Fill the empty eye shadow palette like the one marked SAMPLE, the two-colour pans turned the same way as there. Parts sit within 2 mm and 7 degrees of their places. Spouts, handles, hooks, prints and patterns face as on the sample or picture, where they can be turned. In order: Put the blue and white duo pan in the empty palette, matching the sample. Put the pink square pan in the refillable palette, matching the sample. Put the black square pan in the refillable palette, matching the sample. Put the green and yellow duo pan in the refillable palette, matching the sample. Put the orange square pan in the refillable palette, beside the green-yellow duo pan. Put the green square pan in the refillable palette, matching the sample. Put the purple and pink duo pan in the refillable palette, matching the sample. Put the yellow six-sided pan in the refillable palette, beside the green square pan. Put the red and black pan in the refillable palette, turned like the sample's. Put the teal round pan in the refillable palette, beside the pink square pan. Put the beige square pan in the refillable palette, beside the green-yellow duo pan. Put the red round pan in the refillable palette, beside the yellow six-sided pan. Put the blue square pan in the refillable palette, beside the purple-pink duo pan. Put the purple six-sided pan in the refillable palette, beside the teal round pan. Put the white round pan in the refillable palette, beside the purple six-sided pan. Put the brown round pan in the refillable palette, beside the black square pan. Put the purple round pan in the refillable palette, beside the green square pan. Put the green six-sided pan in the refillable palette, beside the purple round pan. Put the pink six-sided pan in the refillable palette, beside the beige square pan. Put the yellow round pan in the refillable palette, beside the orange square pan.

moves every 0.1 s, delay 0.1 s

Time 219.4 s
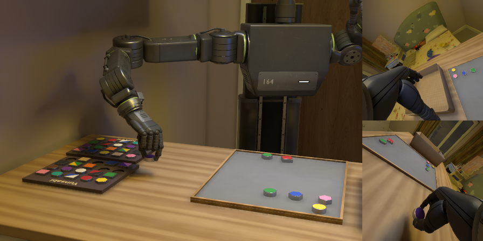C513 R476590543501600500579500439015t513520604i513558606m505537556r492535549l482534545e459532627 L606510540500600500495500600081t513510603i518411604m503410605r489410602l476412586e666471610

R453505501500504501500
R464509501500504501500e501500494
R477510501e502499494
R487508501
R494507501
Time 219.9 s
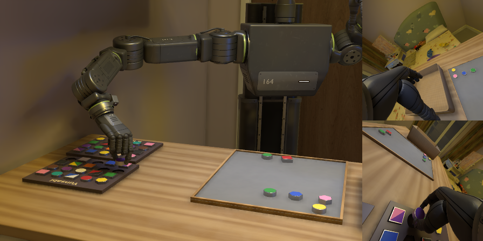C513 R462593543500600500577500436015t513520604i513558606m505537556r492535549l482534545e460532625 L606510540500600500495500600081t513510603i518411604m503410605r489410602l476412586e666470610

R498505501
R500503501
hold
hold
hold
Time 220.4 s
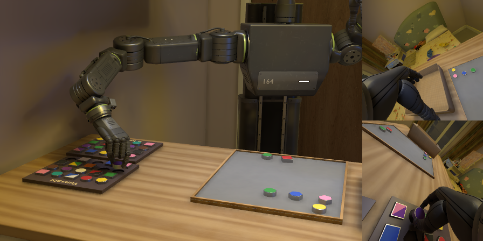C513 R461594543500600500577500436015t513520604i513558606m505537556r492535549l482534545e460532625 L606510540500600500495500600081t513510603i518411604m503410605r489410602l476412586e666470610

R500503502
R500506502500501500500
R500507502
R500506501
R500504501
R501503501
